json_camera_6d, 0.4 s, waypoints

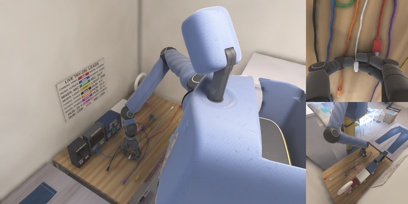R -150 367 1524, -6 80 60, 92 28 -28, 7, tips 0 -19 159, 15 6 160, -15 15 160. Base. Camera 1234, 4 -79 -61
{"arm": {"position": [-0.150, 0.367, 1.524], "rotation": [0.386, -0.536, 0.751, 0.921, 0.276, -0.277], "gripper": 0.007, "thumb": [0.000, -0.019, 0.159], "index": [0.015, 0.006, 0.160], "middle": [-0.015, 0.015, 0.160]}, "base": [0.000, 0.000, 0.000]}

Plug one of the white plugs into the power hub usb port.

{"arm": {"position": [-0.149, 0.354, 1.515], "rotation": [0.386, -0.535, 0.751, 0.921, 0.275, -0.277], "gripper": 0.000, "thumb": [0.000, -0.013, 0.157], "index": [0.015, 0.004, 0.158], "middle": [-0.015, 0.011, 0.159]}, "base": [0.000, 0.000, 0.001]}
